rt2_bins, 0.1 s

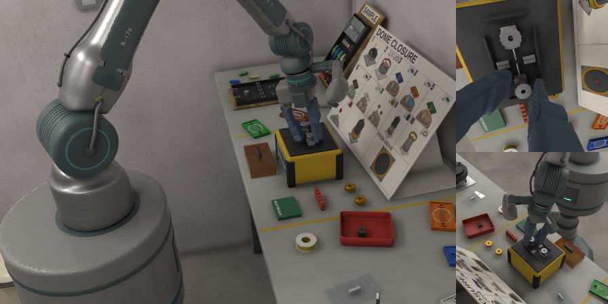R 568 73 117, 15 -13 -98, 75 -63 20, 27. Camera 41 -938 806, 24 81 -53, 93 -35 -10

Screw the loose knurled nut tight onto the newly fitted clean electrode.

0 129 130 128 129 128 161 177
